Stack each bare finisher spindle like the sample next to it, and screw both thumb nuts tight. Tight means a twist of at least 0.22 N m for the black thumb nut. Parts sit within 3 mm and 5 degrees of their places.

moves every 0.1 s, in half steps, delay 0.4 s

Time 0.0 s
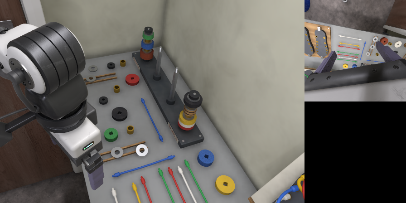C548 R475611308499600500429500571110e405589351

hold
R500496500
R500482500e500482500
R500466500e500464500
R500452500e500454500
R500446500e502452496
R500450500e501456498
R500458500e500458500
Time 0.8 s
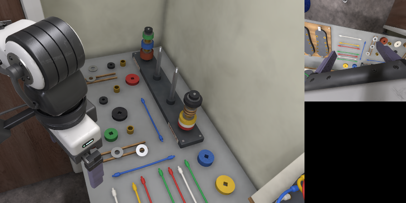C548 R476608308499600500429500571110e406587351

R500460500e500458500
R500460500e500460500
R500464500e499462502
R500476500e498468504
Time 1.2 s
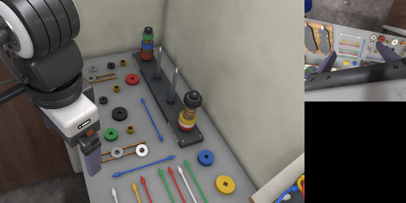C548 R476597308500600500429500571110e406577350

R500490500
hold
hold
hold
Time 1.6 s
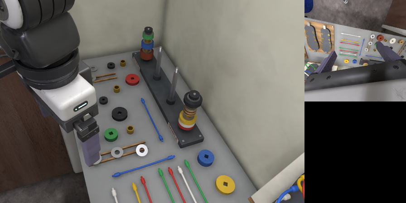C548 R476589308500600500429500571110e406569351

hold
B502500501
B512501507
B527503517
B542505527
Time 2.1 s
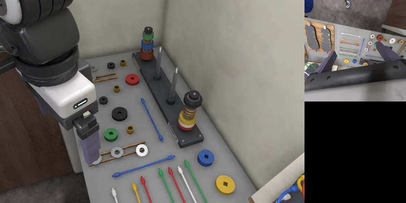C548 R476589308499600500429500571110e405567351

B550506532
B551506532
B544505528
B531503520
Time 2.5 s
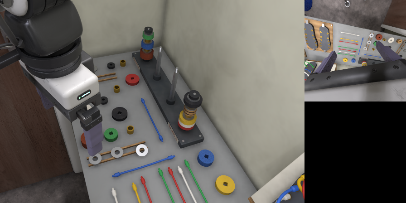C548 R477588313500600500428499569110e406567355

B514502510
hold
hold
hold
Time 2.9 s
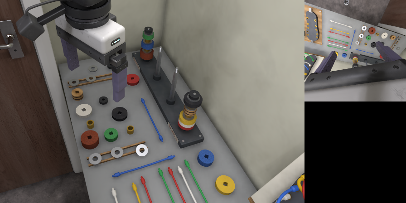C548 R482589340499600500422500562110e407567374

hold
hold
hold
R500500500500540500500
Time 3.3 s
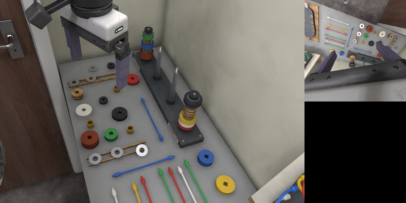C548 R482588344500600500421500561110e407567378

R500500500500582500500e543546536
R500502500500600500500e536536529
R500500500500600500500e513512510
R498498499502600501500e502500501
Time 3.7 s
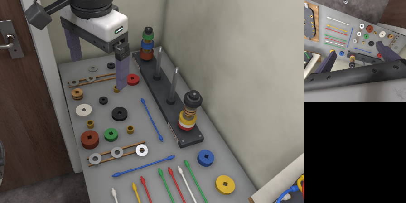C548 R482589344500600500421500561110e407567378

R500500500502600501500e501498498
R502500501500600500500e500500500
R500500500500600500500e498500499
R500500500500600500500e498500499
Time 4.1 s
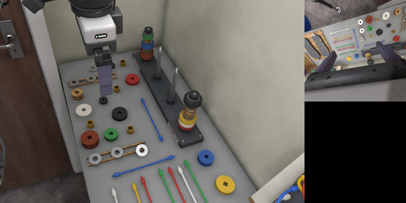C548 R482589345500600500474500597110e413573383

R500500500500598500500e500500500
R500500500500598500500e500500500
R500500500502600501500e500500500
R500500500503600499500e500500500
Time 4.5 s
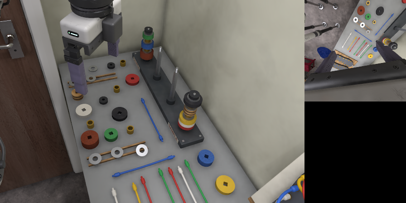C548 R482589345500600500546500589110e413573383

R500500500500600500500e499502502
R500500500500600500500e497502501
R501502503503594499500e497502501
R506512520512560497500e490506502
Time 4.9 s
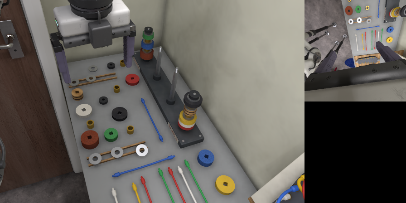C548 R482589345500600501593500536110e413573383

R513526541521522492500e474500495
R517536555527502488500e459496489
R519538561530500487500e464504493
R521538562531500485500e473516501
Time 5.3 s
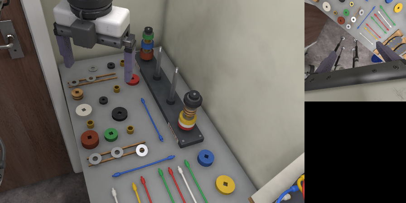C548 R482589345501600501594500466110e413574383

R521538562531498485500
R519536561531498485500
R519534561531500485500
R517532555528500486500
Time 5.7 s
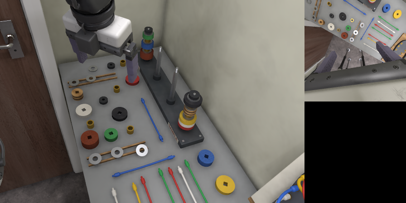C548 R485596355509598519590500456110e407574382

R515528546524500489500e480516500
R513522536519500491500e484510497
R508516527514500493500
R504508515508500497500
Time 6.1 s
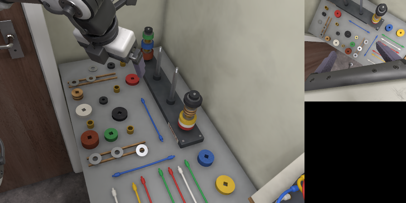C548 R490603368519590539590500457110e403580384

hold
hold
hold
hold
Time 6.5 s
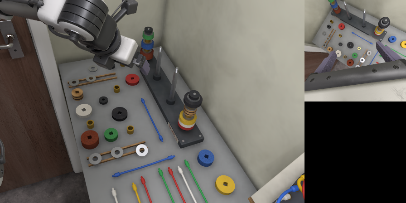C548 R493609376525582552590500457110e399583384

hold
R490522498498486499466
R479542498497472501500
R476554496497466501500
R476556496496466500500
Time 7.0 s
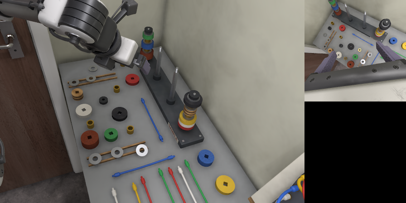C548 R493609377525581553590500457110e399583384

R476556496495466502500
R476554496495464502500e513490501
R475556493496464500500e513492501
R475556493494464499500
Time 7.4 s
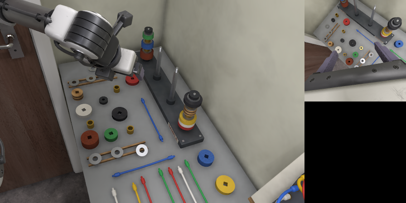C548 R489618376515582555597500475095e400582384

R476556496494464499500
R476556496496464500500
R474554495496464500500
R474554495494464498500
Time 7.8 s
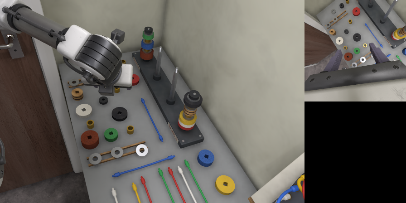C548 R483629375500584554600500501076e403581384

R474556495494466498500e504516506
R474556495496466498500
R474554495496464498500e503508503
R474554495494464498500e500488496
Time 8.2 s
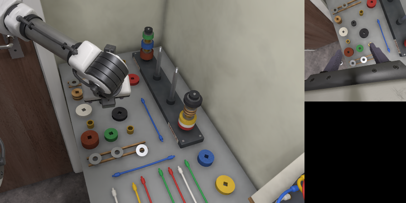C548 R478641374486586549596500527076e406583386

R474554495494464498500e499492497
R474554495497464497500e496514505
R476556496497466497500e494530508
R476556496497466497500e492532508
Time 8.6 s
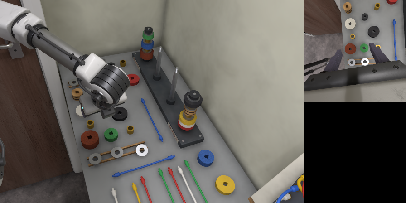C548 R472653373475588542586500551076e406586387

R476554496497466497500e486534507
R479550498497468497500e487532505
R486542498497474497500
R492530499499482497500
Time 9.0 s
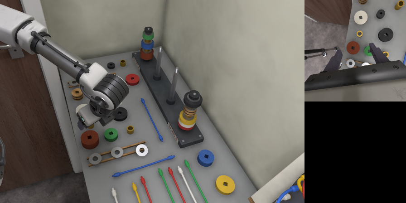C548 R467665372468589532570500572076e406588387

R496516498498490499500
hold
hold
hold
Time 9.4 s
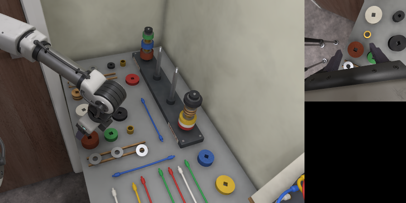C548 R463675372464590523553500585076e404594389

R502522496
R502542494
R502548496
R500542500
R500530500
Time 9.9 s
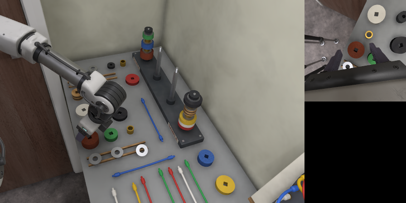C548 R463676372463591521550500586076e403596389

R500518500
R500510500501500498500
R500506500
hold
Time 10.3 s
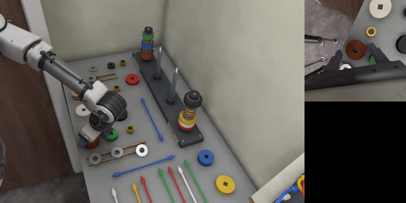C548 R463685371463591521550500586076e405602391

hold
R500500500500500500475
hold
hold
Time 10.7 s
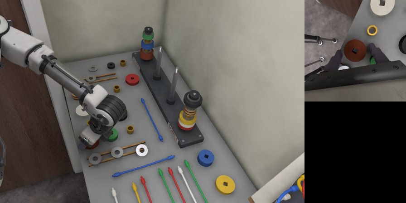C548 R463688371464591521550500586076e406604391

hold
hold
hold
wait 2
R503474503500506500493
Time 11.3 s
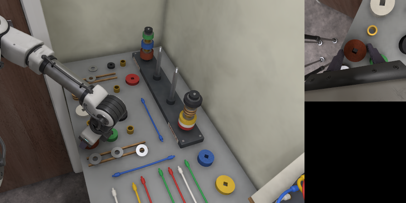C548 R463688371464591521550500586058e406604391

R509448510500512500504e497460492
R518436523500522500500e498450490
R527440538500532500500
R535448550500538500500
R541456557502538501500
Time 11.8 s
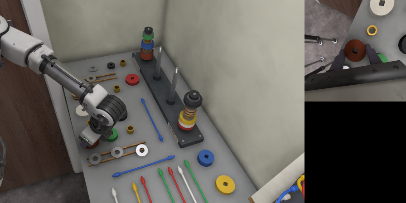C548 R463686371464591522552500586056e405603391

R542462560502536501500
R544464560500538500500
R542464560500538500500e501478494
R543464558502538501500e502478494
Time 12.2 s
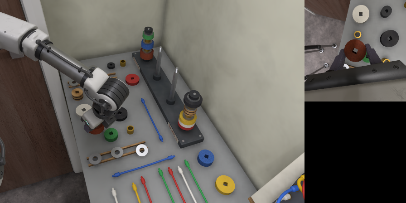C548 R469674378470591529569500573055e404593389

R544464559503538499500e502486496
R544464560501538498500e500490496
R542462560500538500500
R543464558500538500500
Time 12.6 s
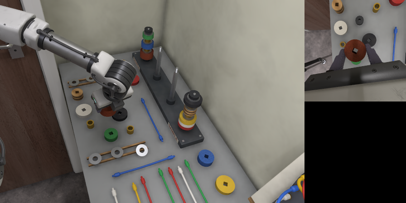C548 R478666391478591536586500551055e405590388

R544464559501536498500
R542464560503536499500
R542464560502538501500e506496501
R543464558500538500500e510498502
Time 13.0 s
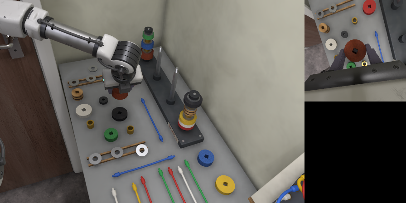C548 R487658404489591541597500526055e405587387

R543464558500538500500e512500503
R543464558500538500500
R544466559503538499500
R544470559503536499500
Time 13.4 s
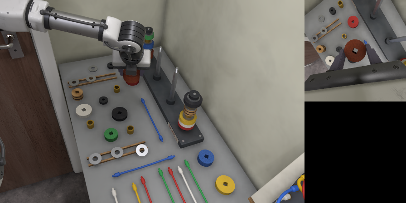C548 R496651416500591542600500499055e406587387

R540476552500532500500
R535482544500528500500e525508507
R530490532503522499500
R520496524503516499500
